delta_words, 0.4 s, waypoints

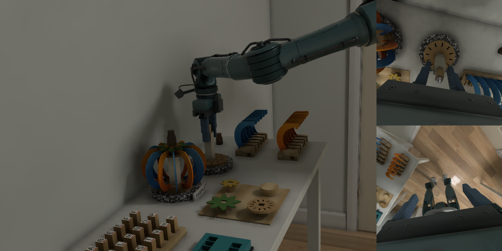R 601 112 1470, 0 100 0, 89 0 46, 110. L 32 414 1333, 0 100 0, 46 0 89, 40. Base. Camera 518, -2 27 96, 100 8 0

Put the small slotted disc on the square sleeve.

L right 3 up 59 near 14 tipaway 0
